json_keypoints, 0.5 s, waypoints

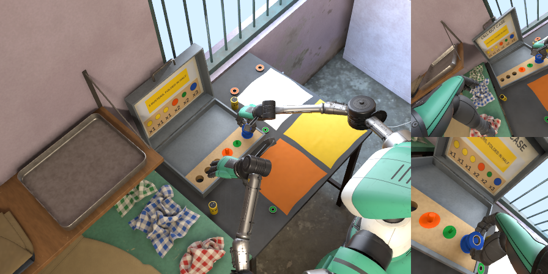R 705 -233 87, 0 0 -100, 99 -15 0, 36, tips 15 19 124, 24 71 125, 6 70 125, -10 42 56, -22 42 51. L 512 124 395, 0 0 -100, -100 0 0, 96, tips 15 12 123, 21 -106 124, 4 -106 125, -13 -107 122, -28 -104 102. Base. Camera 37 689 1751, 39 -39 -83, -80 -59 -10
{"right": {"points": [705.3, -233.0, 207.0, 677.4, -229.0, 87.0, 733.3, -237.4, 87.0], "thumb": [15.0, 18.9, 124.3], "index": [24.0, 70.8, 125.4], "middle": [6.4, 69.9, 124.8], "ring": [-10.0, 42.2, 56.0], "little": [-22.0, 42.2, 50.6]}, "left": {"points": [512.5, 124.4, 514.7, 454.3, 124.3, 394.8, 570.3, 124.3, 394.6], "thumb": [15.1, 12.0, 123.1], "index": [21.1, -105.6, 124.2], "middle": [4.0, -106.2, 125.3], "ring": [-12.5, -106.9, 121.5], "little": [-28.1, -104.4, 102.2]}, "base": [0.0, 0.0, 0.000]}

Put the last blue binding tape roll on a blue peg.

{"right": {"points": [704.9, -232.9, 196.1, 684.5, -230.0, 76.1, 725.6, -236.2, 76.2], "thumb": [16.2, 34.7, 121.1], "index": [22.8, 61.9, 123.5], "middle": [6.2, 63.3, 122.9], "ring": [-10.5, 41.7, 56.6], "little": [-21.4, 41.3, 51.2]}}
